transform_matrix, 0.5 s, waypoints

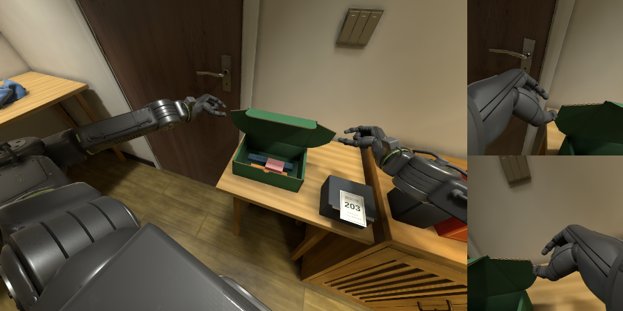R 614 -25 185, 27 82 -50, 96 -18 22, 13, tips 13 21 105, 13 57 105, 5 37 62, -9 34 56, -18 33 50. L 535 354 184, 58 -64 -50, -80 -55 -22, 13, tips 13 -21 104, 12 -57 105, 5 -36 63, -8 -34 56, -18 -33 50. Base. Camera 120 44 508, 57 37 -73, 54 -84 0
right matrix: -0.093 0.958 0.273 0.614 0.538 -0.182 0.823 -0.025 0.838 0.223 -0.498 0.185; gripper: 0.013; thumb: 0.013 0.021 0.105; index: 0.013 0.057 0.105; middle: 0.005 0.037 0.062; ring: -0.009 0.034 0.056; little: -0.018 0.033 0.050
left matrix: 0.132 -0.805 0.579 0.535 -0.531 -0.551 -0.644 0.354 0.837 -0.223 -0.500 0.184; gripper: 0.013; thumb: 0.013 -0.021 0.104; index: 0.012 -0.057 0.105; middle: 0.005 -0.036 0.063; ring: -0.008 -0.034 0.056; little: -0.018 -0.033 0.050
base: 0.000 0.000 0.000

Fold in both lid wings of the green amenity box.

right matrix: -0.092 0.957 0.275 0.618 0.538 -0.185 0.822 -0.026 0.838 0.223 -0.498 0.185; gripper: 0.014; index: 0.012 0.058 0.105; ring: -0.009 0.034 0.055
left matrix: 0.133 -0.803 0.580 0.538 -0.532 -0.552 -0.642 0.355 0.836 -0.223 -0.501 0.184; ring: -0.008 -0.034 0.055; little: -0.018 -0.033 0.049
base: -0.001 0.000 0.000
